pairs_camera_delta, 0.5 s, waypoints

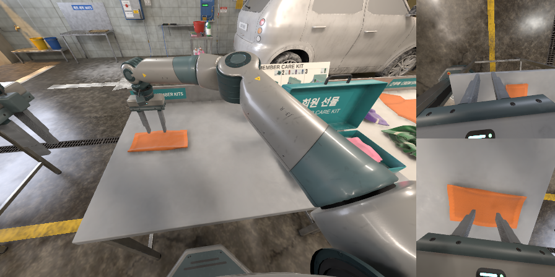R -238 -41 643, 0 71 71, -99 7 -7, 60. L -478 22 412, 0 71 71, -22 -69 69, 34. Base. Head -7 45. Camera 1350, 0 -71 -71

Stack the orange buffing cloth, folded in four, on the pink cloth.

R: position x=+1 y=+42 z=+42 | L: position x=+0 y=+0 z=+0 | base forward=+0 left=+0 turn_left=+0.0
